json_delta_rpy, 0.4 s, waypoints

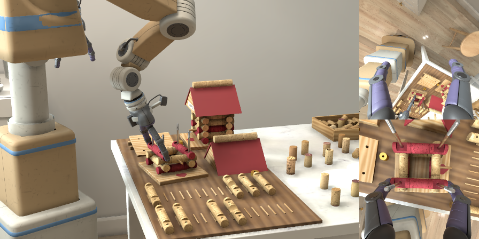R 304 -173 80, 37 -9 -93, -22 -98 1, 113, tips 0 -65 147, 0 65 147. L 299 302 270, 0 0 -100, 98 17 0, 126, tips 0 75 146, 0 -74 147. Base. Camera -611 -1517 658, 57 77 -29, 80 -60 -1

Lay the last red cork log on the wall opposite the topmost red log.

{"right": {"position": {"x": -1.6, "y": 1.2, "z": -12.0}, "rotation": {"roll": 0.4, "pitch": 0.2, "yaw": -0.1}, "grip": 0.78, "thumb": {"thumb_x": 0.0, "thumb_y": 32.2, "thumb_z": 1.5}, "index": {"index_x": 0.0, "index_y": -51.0, "index_z": -2.6}}, "left": {"position": {"x": 0.2, "y": 0.2, "z": 0.0}, "rotation": {"roll": 0.1, "pitch": 0.0, "yaw": 0.0}}, "base": {"forward": 0.0, "left": -0.1, "turn_left": 0.0}}
